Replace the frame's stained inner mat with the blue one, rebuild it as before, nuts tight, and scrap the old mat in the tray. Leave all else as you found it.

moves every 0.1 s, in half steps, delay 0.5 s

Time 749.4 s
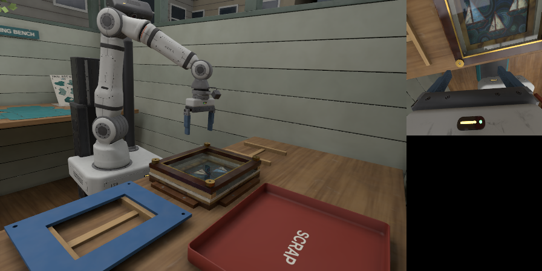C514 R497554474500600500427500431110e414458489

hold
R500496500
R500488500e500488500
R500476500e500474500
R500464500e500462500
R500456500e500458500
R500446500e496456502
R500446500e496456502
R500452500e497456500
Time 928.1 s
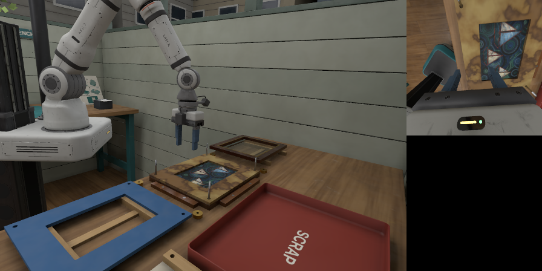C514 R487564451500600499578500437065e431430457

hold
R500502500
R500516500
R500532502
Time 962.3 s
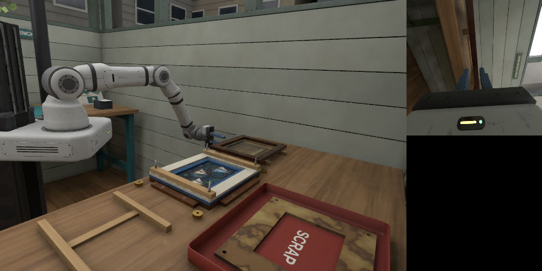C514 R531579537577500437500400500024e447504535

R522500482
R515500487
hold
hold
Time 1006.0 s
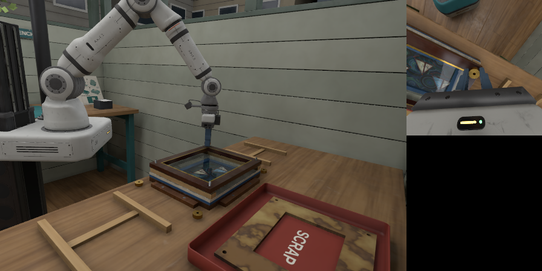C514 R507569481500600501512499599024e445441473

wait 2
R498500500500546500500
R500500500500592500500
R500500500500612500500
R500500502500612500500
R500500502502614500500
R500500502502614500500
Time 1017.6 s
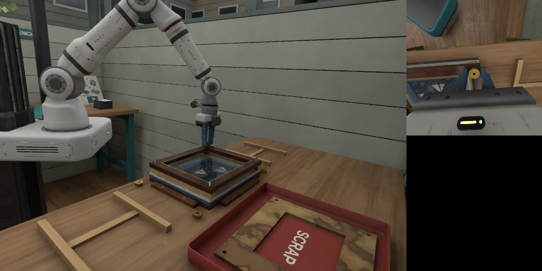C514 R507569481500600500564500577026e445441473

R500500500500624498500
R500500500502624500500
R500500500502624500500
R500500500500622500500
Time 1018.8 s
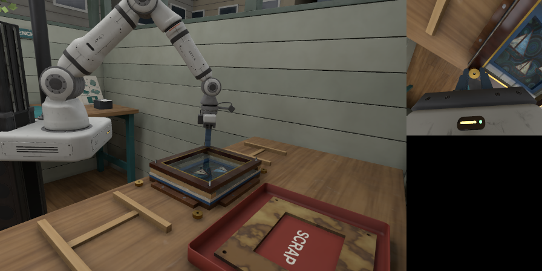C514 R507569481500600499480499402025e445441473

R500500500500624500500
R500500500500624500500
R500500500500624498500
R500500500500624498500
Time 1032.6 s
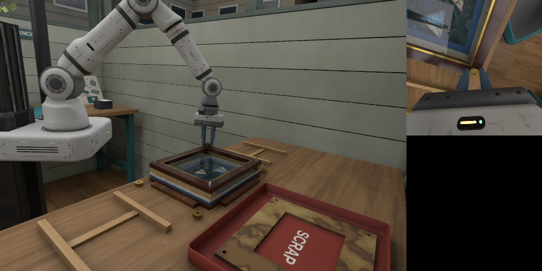C514 R507569481499600500403499525023e446441473

hold
hold
hold
hold
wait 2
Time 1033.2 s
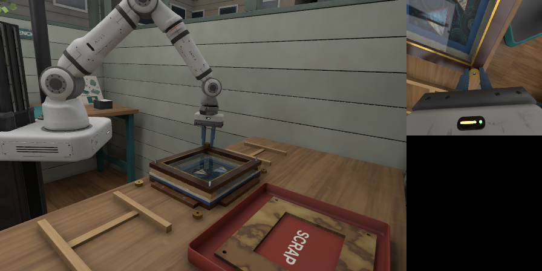C514 R507569481499600500402499521031e446442473

R500474498500496500500
R506450496500490500500
R519446491500470500500
R535462485500446500503
R554482474500418500500
R567494467500398500500
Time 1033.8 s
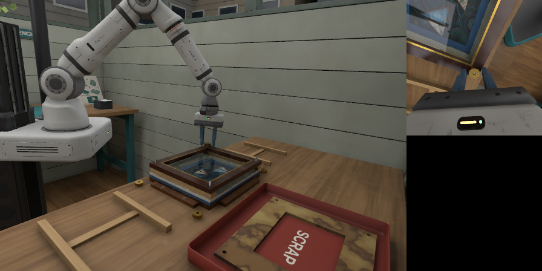C514 R507568481499600500402499520036e445441473

R573498464500388500500
R573500466498386500500
R573500466498384500500
R573500466500384500500
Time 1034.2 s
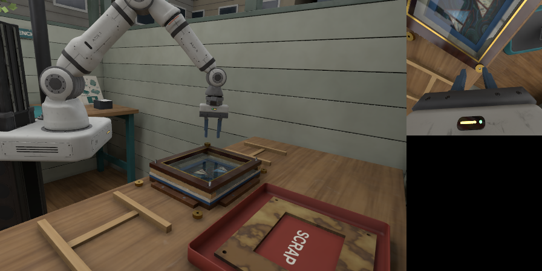C514 R514559478499600500401499483039e444440471

R575500464500384500500
R573500464500384500500
R573500466500384500500
R573500466500384500500
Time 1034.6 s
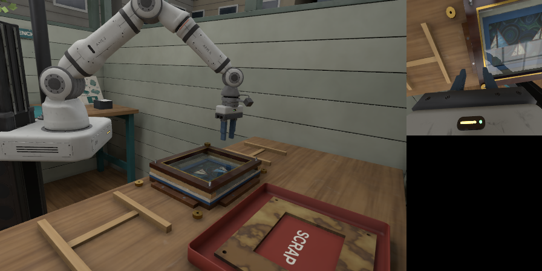C514 R527559471499600499437499423039e451446469

R571502467500388498500
R565506469500398498500
R550526476500422498500
R533548485500448500500
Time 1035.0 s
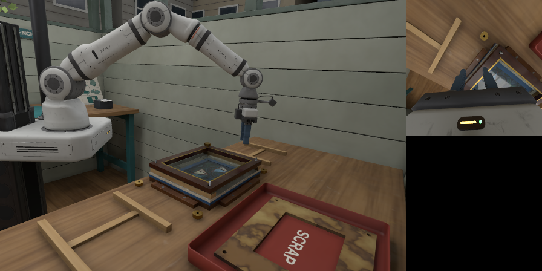C514 R545559463499600499526500403039e461461464

R517560493500474500500
R504556498
R498534500
hold
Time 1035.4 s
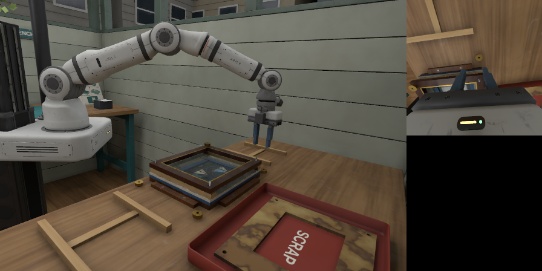C514 R557560457500600500580500440039e468472461

hold
R500498500
R500504500
R500524500
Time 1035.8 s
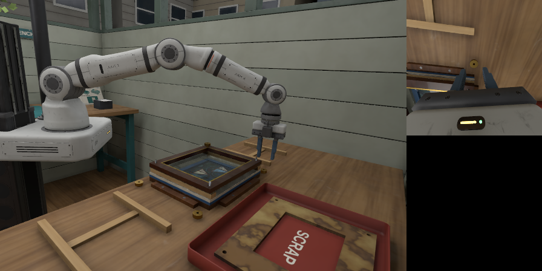C514 R560572456500600500589500454039e472485460

R500544500
R500548500
R500542500
R500532500
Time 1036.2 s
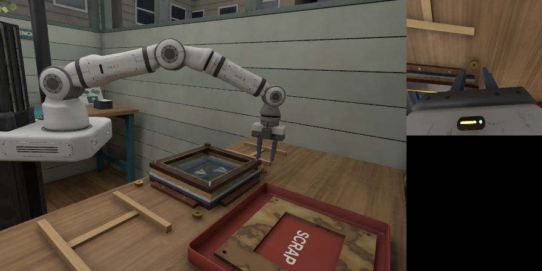C514 R560572455500600500589500454039e472485460

R498528500
R500516500
hold
hold
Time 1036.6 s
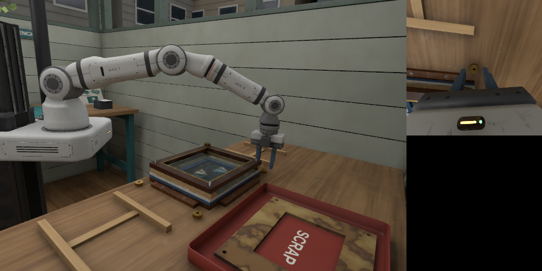C514 R560581456500600500589500454039e474490460

R498498500500500500461
hold
hold
R500500500
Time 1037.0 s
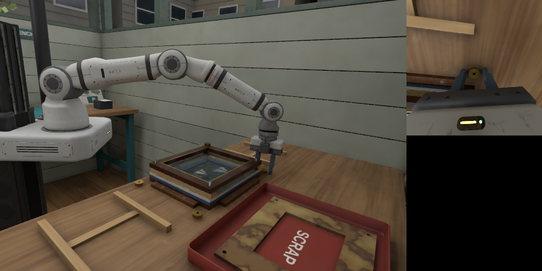C514 R560585456500600500589500454039e474492460

hold
hold
hold
hold
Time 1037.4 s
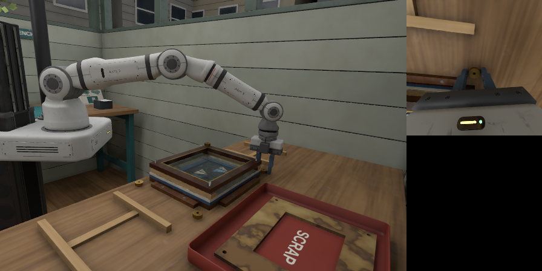C514 R560585456500600500589500454028e474492460

R500470500
R500438500
R500408500500498500500
R498404500500494500500
R492426495500476500500
R485460491500452500500
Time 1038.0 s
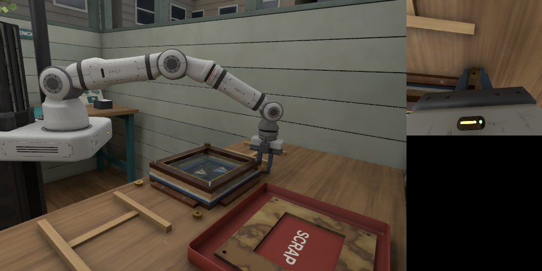C514 R560585456500600500589500454025e474492460

R477486484500420500500
R471494482500396500500
R467498481500386500500
R467498481498384500500
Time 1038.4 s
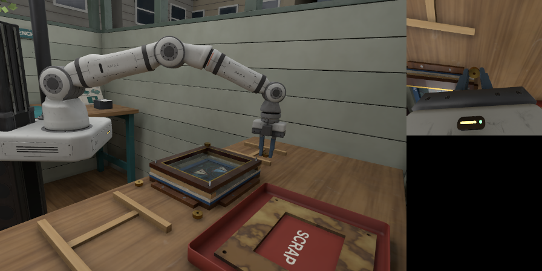C514 R560566455500600500592500460025e471480460

R468500479498382500500
R468500479500386500500
R473498484500408500500
R481498488500432500500
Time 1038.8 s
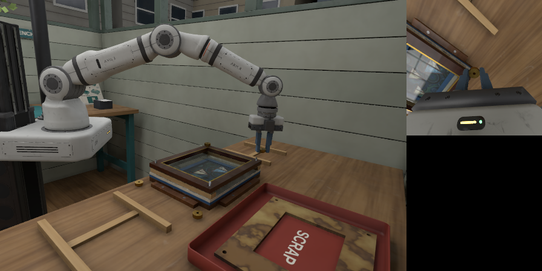C514 R555564452500600500599500517025e468474458

R490500495500462500500
R496500498
hold
hold
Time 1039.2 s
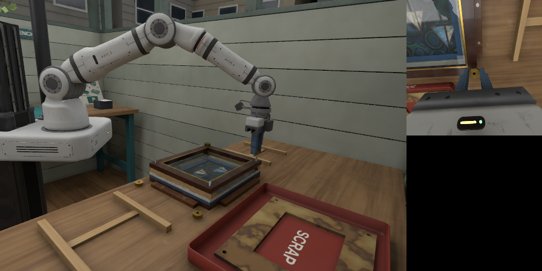C514 R548564448500600500555500584025e465467456

hold
R504500498
R508502497
R510504495
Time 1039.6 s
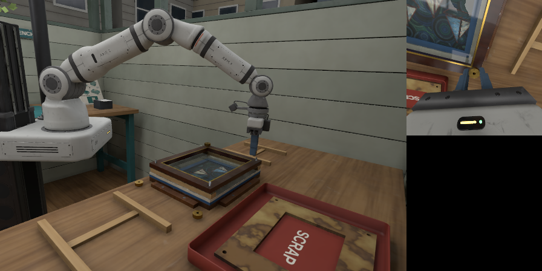C514 R546564447500600500534500594025e463464456

R508506495
R508506497
R508504497
R504506498
R502508498
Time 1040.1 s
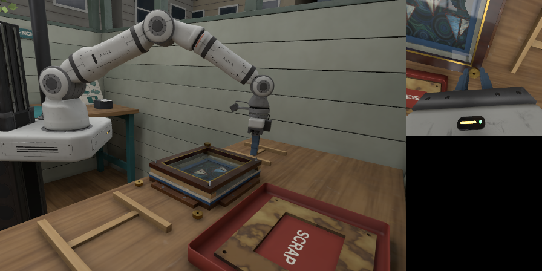C514 R548565446500600500534500594025e464466455

R500510500
R500510500
R498512500
R498510500
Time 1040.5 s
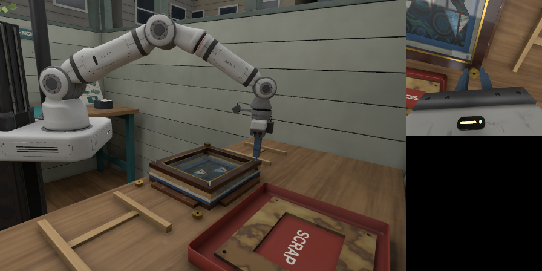C514 R549566446500600500534500594025e465468455

hold
R500498500
hold
hold
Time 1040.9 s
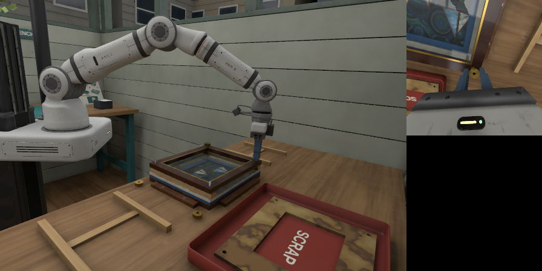C514 R550568446500600500534500594025e466469455

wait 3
R500500500500544500500
R500500500500590500500
R500500500500612500500
R500500500500614500500
R500500500500614500500
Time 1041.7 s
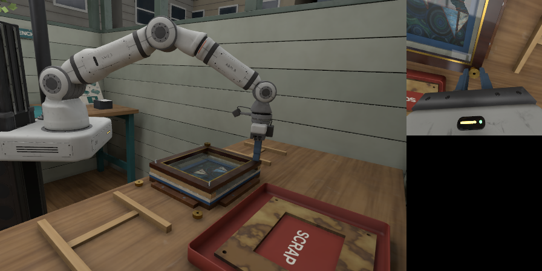C514 R550569446500600500534500594025e466470455

R500500500502614500500
R500500500502614500500
R500500500502614500500
R500500500500614500500
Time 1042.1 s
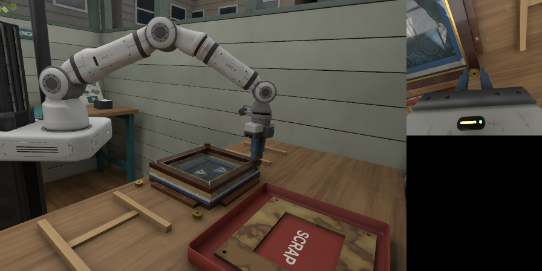C514 R549569446500600500582500557025e466470455

R502500500500616500500
R502500500500616500500
R502500500500614500500
R502500500502614500500
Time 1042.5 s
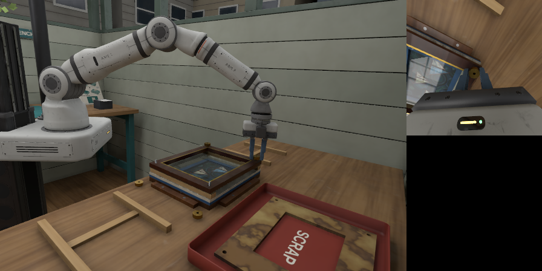C514 R549569446500600500598500478025e466470455

R502500500502614498500
R502500500500614498500
R502500500500614500500
R502500498502614500500
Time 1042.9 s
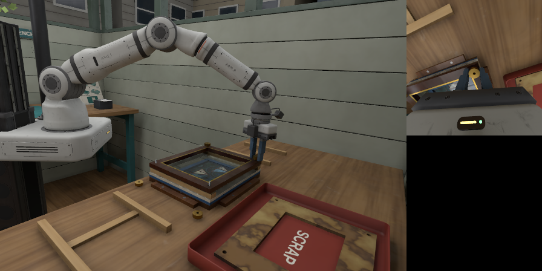C514 R549569446500600499540500408025e466470455

R502500498500614498500
R502500498500614498500
R502500498500614498500
R502500498500614498500
